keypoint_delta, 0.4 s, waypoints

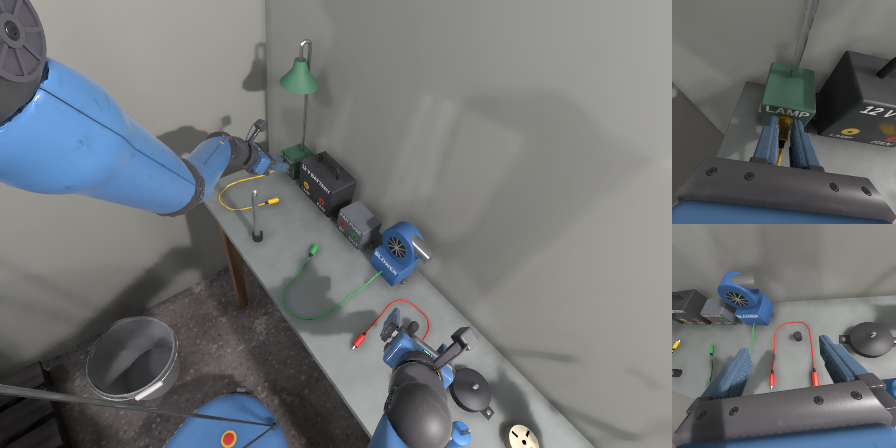R 228 567 214, 33 65 68, 82 16 -55, 94. L -73 681 761, 62 60 50, 63 0 -78, 20. Camera 1554, 11 77 62, 99 -14 0

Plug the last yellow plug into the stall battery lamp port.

R500500499 L500499498505501494494500506
